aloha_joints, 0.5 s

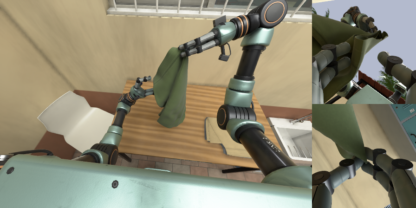R joints 52 4 94 95 -114 -97, 491 -48 622, -24 91 -34, -88 -6 47, 0, tips 0 -9 145, 12 3 147, -12 3 147. L joints 15 -1 73 134 -89 86, 507 61 448, 4 -71 71, -3 70 71, 38, tips 0 28 145, 12 -27 147, -12 -27 147. Torso joints 881. Base. Camera 126 7 831, 56 6 -83, 10 -99 0
[0.258, -0.023, 1.270, 2.333, -1.560, 1.500, 0.30, 0.000, 0.028, 0.145, 0.012, -0.027, 0.147, -0.012, -0.027, 0.147, 0.911, 0.071, 1.638, 1.651, -1.994, -1.685, 0.00, 0.000, -0.009, 0.145, 0.012, 0.003, 0.147, -0.012, 0.003, 0.147, 0.881, 0.000, 0.000, 0.000]

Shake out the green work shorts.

[0.257, -0.031, 1.289, 2.325, -1.546, 1.513, 0.30, 0.000, 0.029, 0.146, 0.012, -0.027, 0.147, -0.012, -0.027, 0.147, 0.912, 0.071, 1.638, 1.652, -1.994, -1.684, 0.00, 0.000, 0.014, 0.132, 0.012, -0.017, 0.137, -0.012, -0.017, 0.137, 0.881, 0.000, 0.000, 0.000]
